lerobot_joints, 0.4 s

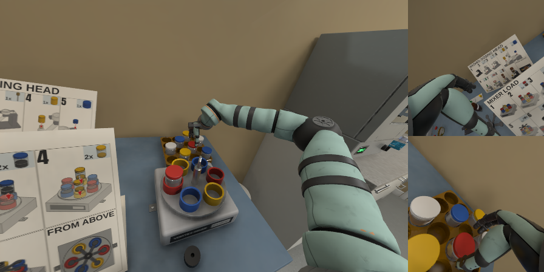R joints 124 85 -110 89 -113 60 -146, 660 -389 87, 0 1 -100, 97 -25 0, 60, tips 13 2 105, 18 75 105, 4 75 105. L joints 156 79 -73 83 160 -146 98, 457 266 455, 0 0 -100, -100 0 0, 81, tips 13 10 103, 18 -89 104, 3 -90 105. Torso joints 113. Base. Head -38 15. Camera 239 -58 417, 64 -59 -49, -58 -79 19
{"right_j1.pos": 123.8, "right_j2.pos": 84.5, "right_j3.pos": -109.6, "right_j4.pos": 89.0, "right_j5.pos": -112.9, "right_j6.pos": 60.2, "right_j7.pos": -145.6, "right_grip.pos": 75, "right_thumb_x.pos": 13.0, "right_thumb_y.pos": 2.3, "right_thumb_z.pos": 104.8, "right_index_x.pos": 18.1, "right_index_y.pos": 75.4, "right_index_z.pos": 105.5, "right_middle_x.pos": 3.6, "right_middle_y.pos": 74.6, "right_middle_z.pos": 105.2, "left_j1.pos": 156.0, "left_j2.pos": 79.5, "left_j3.pos": -73.2, "left_j4.pos": 83.0, "left_j5.pos": 159.7, "left_j6.pos": -145.7, "left_j7.pos": 98.3, "left_grip.pos": 100, "left_thumb_x.pos": 12.7, "left_thumb_y.pos": 10.3, "left_thumb_z.pos": 103.3, "left_index_x.pos": 17.8, "left_index_y.pos": -89.0, "left_index_z.pos": 104.3, "left_middle_x.pos": 3.5, "left_middle_y.pos": -89.5, "left_middle_z.pos": 105.3, "t1.pos": 112.8, "forward.pos": 0.0, "left.pos": 0.0, "turn_left.pos": 0.0, "pan.pos": -37.9, "tilt.pos": 15.0}

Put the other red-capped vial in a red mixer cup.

{"right_j1.pos": 120.1, "right_j2.pos": 84.0, "right_j3.pos": -109.7, "right_j4.pos": 89.8, "right_j5.pos": -114.8, "right_j6.pos": 56.4, "right_j7.pos": -141.4, "right_grip.pos": 60, "right_thumb_x.pos": 13.1, "right_thumb_y.pos": 6.4, "right_thumb_z.pos": 104.8, "right_index_x.pos": 18.1, "right_index_y.pos": 68.0, "right_index_z.pos": 105.4, "right_middle_x.pos": 3.6, "right_middle_y.pos": 66.7, "right_middle_z.pos": 105.2, "left_j1.pos": 156.0, "left_j2.pos": 79.5, "left_j3.pos": -73.2, "left_j4.pos": 83.0, "left_j5.pos": 159.7, "left_j6.pos": -145.7, "left_j7.pos": 98.4, "left_grip.pos": 100, "left_thumb_x.pos": 12.7, "left_thumb_y.pos": 10.3, "left_thumb_z.pos": 103.3, "left_index_x.pos": 17.8, "left_index_y.pos": -89.0, "left_index_z.pos": 104.3, "left_middle_x.pos": 3.5, "left_middle_y.pos": -89.5, "left_middle_z.pos": 105.3, "t1.pos": 112.7, "forward.pos": 0.0, "left.pos": 0.0, "turn_left.pos": 0.0, "pan.pos": -37.9, "tilt.pos": 15.0}
